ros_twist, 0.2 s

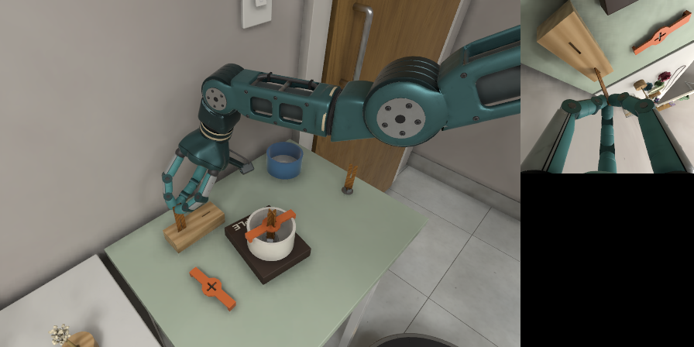R 687 103 98, 22 63 -74, -27 77 58, 0, tips 0 -7 152, 9 5 151, -6 3 152. Camera 350 416 558, 34 -67 -66, -89 -46 1

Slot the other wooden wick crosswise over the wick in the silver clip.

twist: {linear: {x: -0.001, y: 0.001, z: 0.114}, angular: {x: 0.00, y: 0.00, z: 0.00}}
gripper: {position: 0.000}
thumb: {thumb_x: 0.000, thumb_y: 0.000, thumb_z: 0.000}
index: {index_x: 0.000, index_y: 0.000, index_z: 0.000}
middle: {middle_x: 0.000, middle_y: 0.000, middle_z: 0.000}
